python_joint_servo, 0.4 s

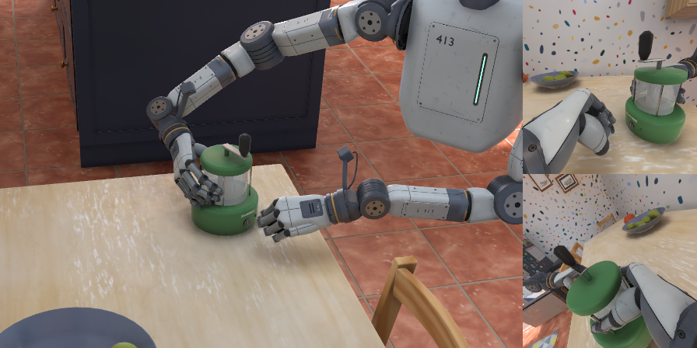R joints 2 66 -23 50 -24 84 135, 329 -365 831, -16 90 -40, 98 18 1, 85, tips 17 -8 124, 22 92 126, 5 93 126, -11 92 121, -28 105 102. L joints 20 -1 -61 81 20 -22 37, 363 -250 794, -6 -71 -70, -83 43 -36, 0, tips 21 -44 81, 17 -51 124, 6 -44 75, -10 -40 66, -22 -38 60. Torso joints 544. Camera 1621 402 1747, -76 -40 -51, -50 87 6
right.servo_j([0.034, 1.154, -0.402, 0.875, -0.422, 1.459, 2.349])
right.gripper.move(0.085)
right.move_thumb(0.017, -0.008, 0.124)
right.move_index(0.022, 0.092, 0.126)
right.move_middle(0.005, 0.093, 0.126)
right.move_ring(-0.011, 0.092, 0.121)
right.move_little(-0.028, 0.105, 0.102)
left.servo_j([0.348, -0.018, -1.059, 1.419, 0.351, -0.391, 0.648])
left.gripper.move(0.000)
left.move_thumb(0.021, -0.044, 0.081)
left.move_index(0.017, -0.051, 0.124)
left.move_middle(0.006, -0.044, 0.075)
left.move_ring(-0.010, -0.040, 0.066)
left.move_little(-0.022, -0.038, 0.060)
torso.move(0.544)

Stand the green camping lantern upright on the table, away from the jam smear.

right.servo_j([0.039, 1.157, -0.412, 0.878, -0.435, 1.457, 2.363])
right.gripper.move(0.096)
right.move_thumb(0.016, -0.020, 0.119)
right.move_index(0.022, 0.109, 0.122)
right.move_middle(0.004, 0.111, 0.123)
right.move_ring(-0.012, 0.109, 0.120)
right.move_little(-0.029, 0.119, 0.091)
left.servo_j([0.365, -0.028, -1.123, 1.335, 0.315, -0.309, 0.719])
left.move_index(0.014, -0.050, 0.123)
